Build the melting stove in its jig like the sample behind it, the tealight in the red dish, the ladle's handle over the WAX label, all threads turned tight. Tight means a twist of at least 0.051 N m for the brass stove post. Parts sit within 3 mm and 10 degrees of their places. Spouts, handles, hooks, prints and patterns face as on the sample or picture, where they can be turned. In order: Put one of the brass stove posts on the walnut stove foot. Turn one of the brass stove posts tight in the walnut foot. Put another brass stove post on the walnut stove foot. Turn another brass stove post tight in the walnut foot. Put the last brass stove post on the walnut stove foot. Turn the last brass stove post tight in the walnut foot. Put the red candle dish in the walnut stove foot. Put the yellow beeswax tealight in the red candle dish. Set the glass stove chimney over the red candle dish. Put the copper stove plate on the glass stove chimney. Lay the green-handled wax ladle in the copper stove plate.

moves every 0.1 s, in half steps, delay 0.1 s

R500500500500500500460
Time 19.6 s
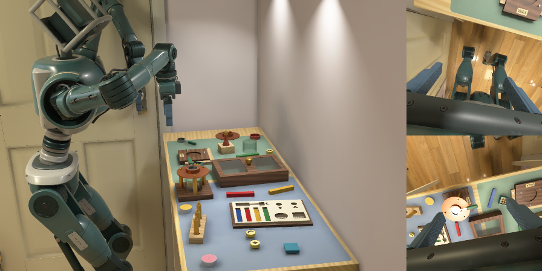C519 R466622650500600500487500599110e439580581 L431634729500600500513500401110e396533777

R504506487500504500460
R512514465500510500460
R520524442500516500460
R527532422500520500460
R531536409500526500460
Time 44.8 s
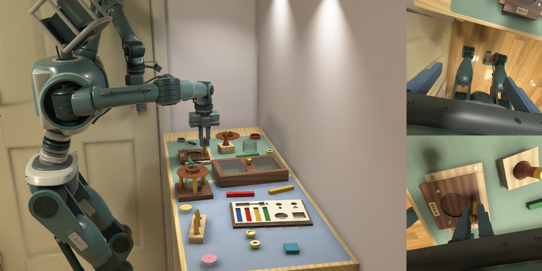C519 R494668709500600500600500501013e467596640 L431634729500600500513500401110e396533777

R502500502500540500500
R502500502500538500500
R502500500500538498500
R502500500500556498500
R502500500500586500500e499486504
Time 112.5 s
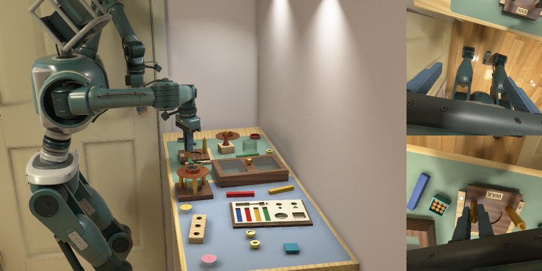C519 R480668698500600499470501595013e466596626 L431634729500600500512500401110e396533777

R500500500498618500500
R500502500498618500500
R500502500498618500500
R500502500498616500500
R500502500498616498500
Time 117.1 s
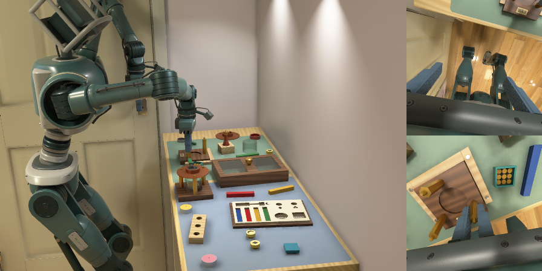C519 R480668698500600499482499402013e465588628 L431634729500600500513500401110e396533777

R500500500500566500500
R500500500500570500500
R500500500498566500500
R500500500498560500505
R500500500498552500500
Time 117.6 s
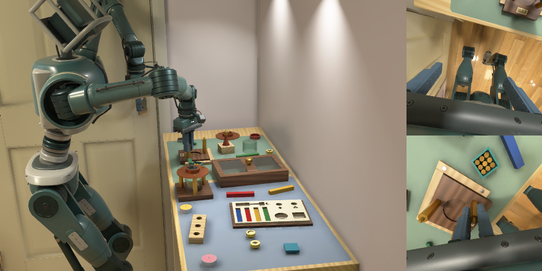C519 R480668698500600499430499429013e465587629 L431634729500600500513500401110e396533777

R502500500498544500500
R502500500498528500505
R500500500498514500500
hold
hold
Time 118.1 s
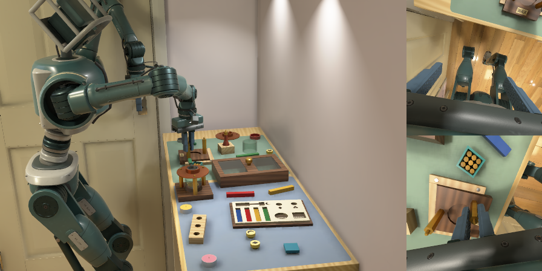C519 R480668698500600499416500445014e465586629 L431634729500600500512500401110e396533777

hold
hold
R500500502500500500510
R500500502500500500509
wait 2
R500492500
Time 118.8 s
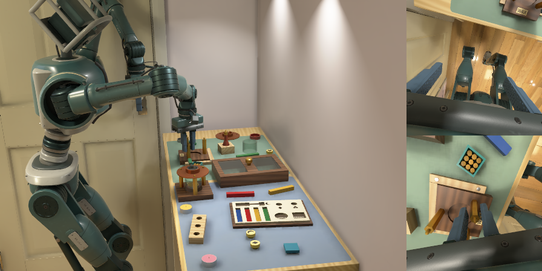C519 R480668698500600499416500445023e465587629 L431634729500600500513500401110e396533777

R500472500
R502450500
R502436500
R500432500
R500438500
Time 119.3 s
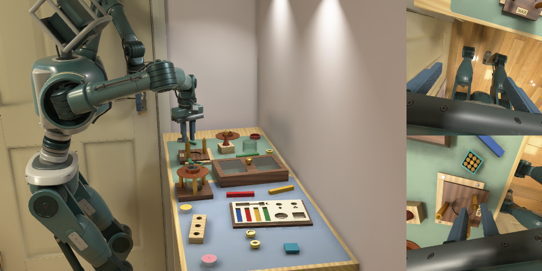C519 R480653698500600499416500445023e463580627 L431634729500600500513500401110e396533777

R500452500
R500476500
hold
hold
B500499500
B502496500
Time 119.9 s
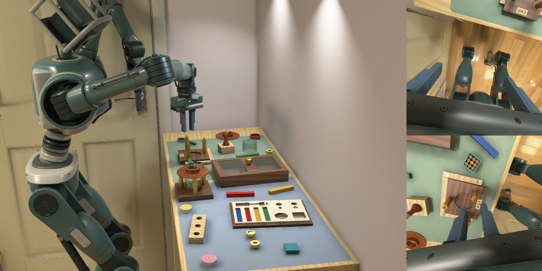C519 R479648698500600499416499445023e462577626 L431634729500600500513500401110e396533777

B504492500
B507487500
B509482499
B511477499
B512473500
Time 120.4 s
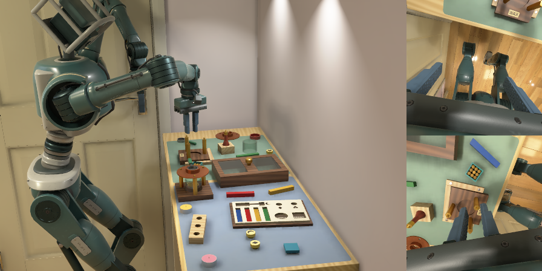C519 R484648691500600499416499446023e467577619 L436634722500600500512500401110e401533770

B514470500
B515467499
R502500500 B516466499
B517464499
B518463499
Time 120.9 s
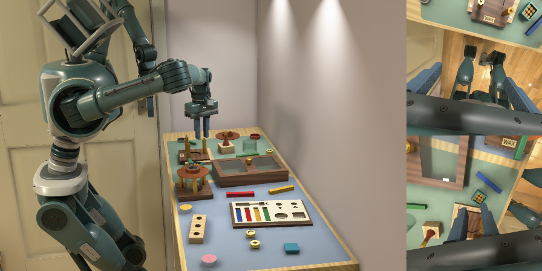C519 R495648674500600499416499446023e478577602 L446634705500600500512500401110e412533753

B518463499
B517464500
B516465500
B516467499
B515470499
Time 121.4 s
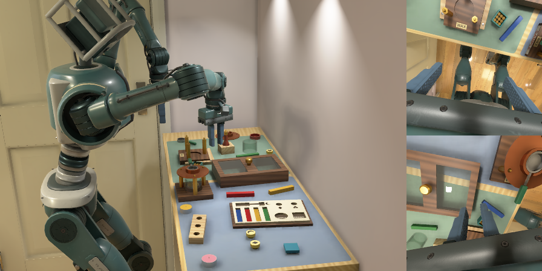C519 R507648655500600499416499446023e489577584 L458634686500600500512500401110e424533735

B513473499
B511476500
B509480500
B507485500
B505490500
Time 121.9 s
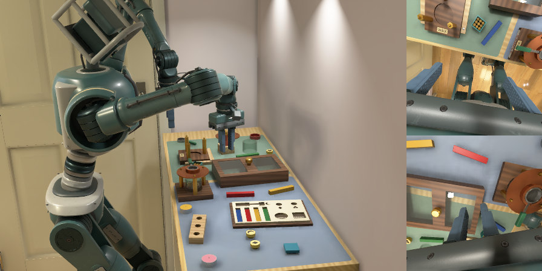C519 R514648643500600499416499446023e496577572 L465634675500600500512500401110e431533723

hold
hold
hold
hold
hold
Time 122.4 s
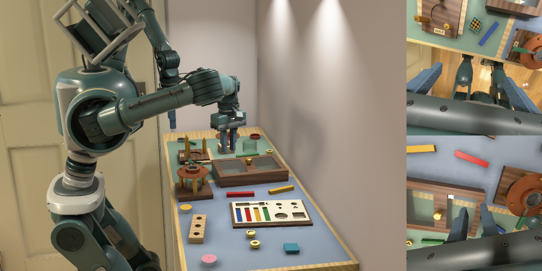C519 R515648643500600499416499446023e497577571 L466634674500600500512500401110e432533723

hold
hold
E503500
E521498
E550495
E579492
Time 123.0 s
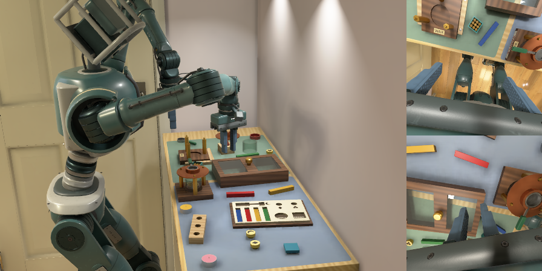C519 R515648643500600499416499446023e497577571 L466634674500600500512500401110e432533722

E593491
E585492
E557494
hold
hold
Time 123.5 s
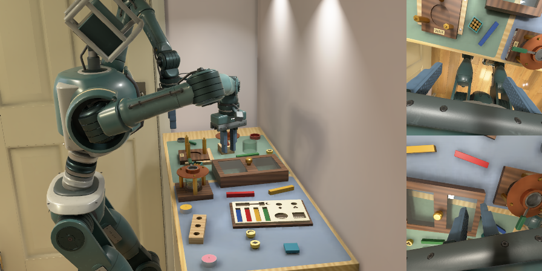C519 R515648643500600499416499446023e497577571 L466634674500600500512500401110e432533722

hold
hold
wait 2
R502492480500500500540 L519504520501498498460e511516526
R505486456500500500540 L540508541501496496460e523534557
R509488428500500500540 L558512563501492496460e528552580
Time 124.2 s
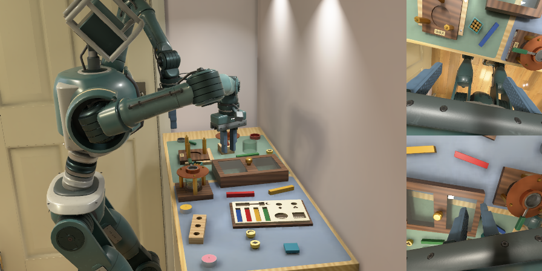C519 R515647640500600499416500446030e496577567 L469635677501600500513500401104e434536728

R512496405500500500540 L573514578502490494463e525566589
R514500389500500500540 L580518587502490494500e522582594
R515500381500500500540 L586518590502490492500e519594591
R515500381500500500540 L589518593502488492500e513598581
R515500379500500500540 L588518595502488492500e511598566
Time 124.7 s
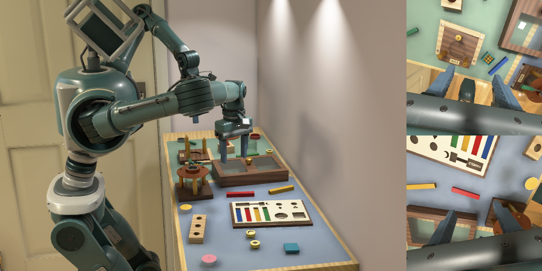C519 R519646612500600500416500446075e486579541 L489639699506600501521500402062e440559752

R515500381 L588518597502490492500e509594553
R515500381 L588518595502490492500e511586539
R513500387 L588518595504488493500e516570524
R514500391 L588518595504488493500
R512500403 L589516593502490492500
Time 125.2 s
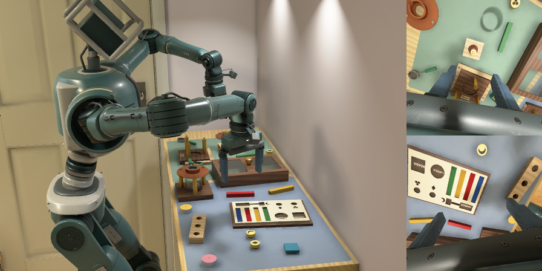C519 R522646580500600500416500446110e471584522 L513644724511599504532500405062e444579761

R510502417 L589516592503490490500
R509502434 L589516594505490491500
R509500450 L589518592504490493500
R504500472 L587524587502490492500
L580536580503490490500
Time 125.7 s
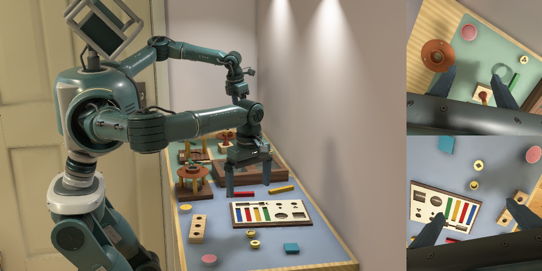C519 R525646561500600500416500446110e464588516 L536649750516598508541501409062e455585756

L558558557502492492500
L535576529502496494500
L518574510
L508562500
L503546497e506512493
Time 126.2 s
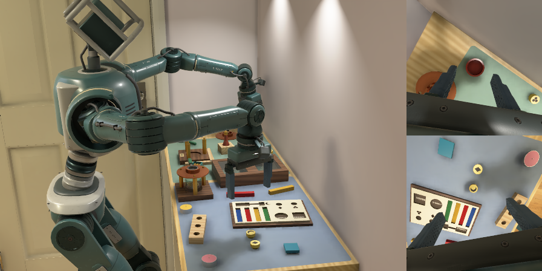C519 R525646561500600500416500446110e464588516 L546666761519598510546500411062e463596752

L501534496e508508494
L502516499
L500506500
hold
hold
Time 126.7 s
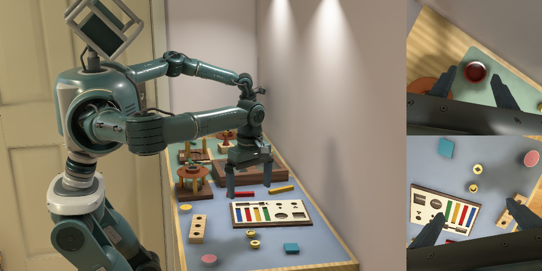C519 R525646561500600500416500446110e464589516 L546673761520598510546500411062e464597751

L501514496502498501500
L502530494
L502534494502500499500
L502524499
L500514500
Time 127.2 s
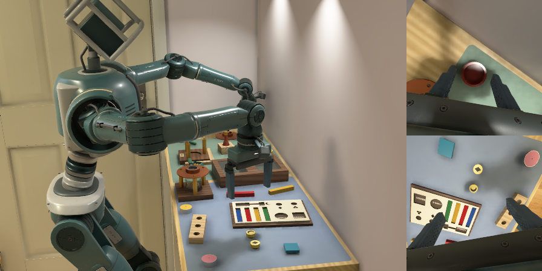C519 R525646561500600500416500446110e464589516 L547679760520597511546501411062e465600750

hold
hold
L500498500500500500497
hold
L500500500500500500497
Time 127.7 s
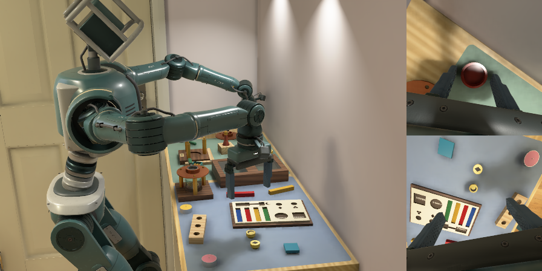C519 R525646561500600500416500446110e464589516 L547679760520597511546501411058e465600750

L500500500500500500497
L500500500500500500497
L500500500500500500497
L500500500500500500497
L500500500500500500497
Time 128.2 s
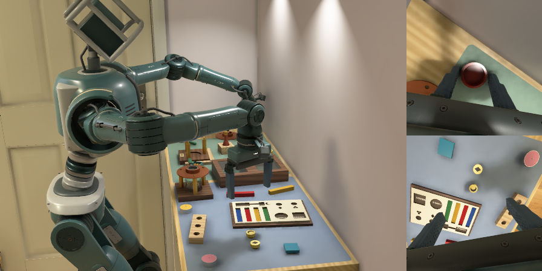C519 R525646561500600500416500446110e464589516 L547679760520597511546501411052e465600750

L500500500500500500497
L500500500500500500497
L500500500500500500497
L500500500500500500497
L500500500500500500497
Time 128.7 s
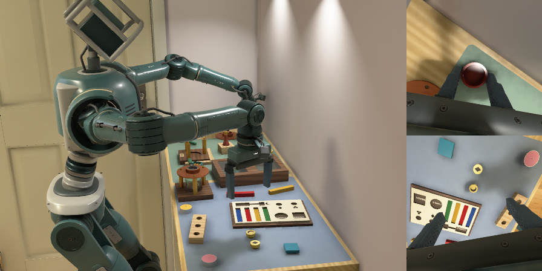C519 R525646561500600500416500446110e464589516 L547679760520597511546501411045e465600750

hold
L500500500500500500497
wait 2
L500476500
L500448500
L500420500
L499404498
L486396490499492502500
